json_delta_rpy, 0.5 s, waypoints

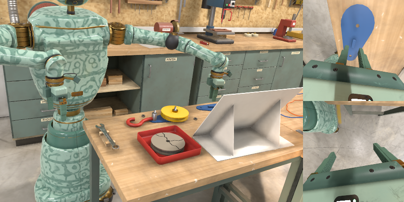R 409 -167 109, 0 0 -100, 99 16 0, 110. L 456 658 64, -1 0 -100, 94 -34 -1, 28. Base. Camera 1438 -412 622, -76 52 -40, 53 84 8

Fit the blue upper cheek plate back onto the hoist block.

{"right": {"position": {"x": 0.3, "y": 0.0, "z": -0.3}, "rotation": {"roll": 0.3, "pitch": 0.0, "yaw": -0.1}}, "left": {"position": {"x": -0.2, "y": -0.9, "z": -45.7}, "rotation": {"roll": 0.0, "pitch": -0.1, "yaw": 0.0}}, "base": {"forward": -0.1, "left": -0.4, "turn_left": 0.0}}
